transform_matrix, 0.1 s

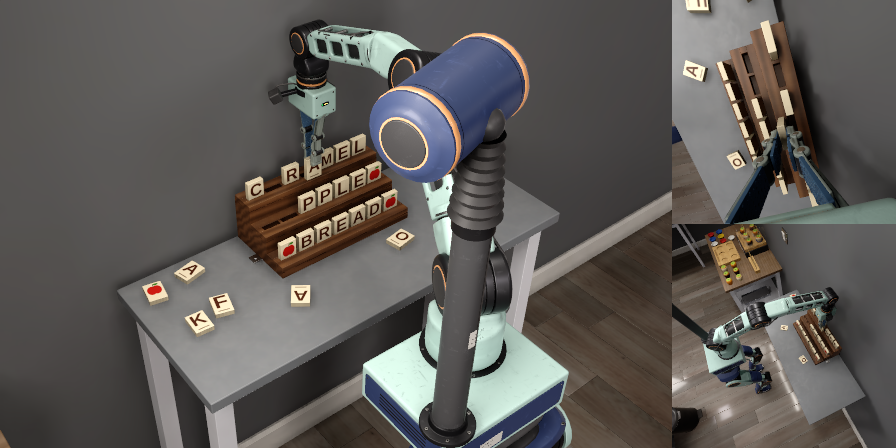R 642 -117 179, 0 0 -100, 100 1 0, 11. Base. Camera -667 789 1245, 63 -47 -62, -59 -80 0
matrix: -0.012 1.000 0.002 0.642 1.000 0.012 -0.003 -0.117 -0.003 0.002 -1.000 0.179; gripper: 0.011
base: 0.000 0.000 0.000

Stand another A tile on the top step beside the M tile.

matrix: -0.012 1.000 0.002 0.643 1.000 0.012 -0.002 -0.116 -0.003 0.002 -1.000 0.183; gripper: 0.000
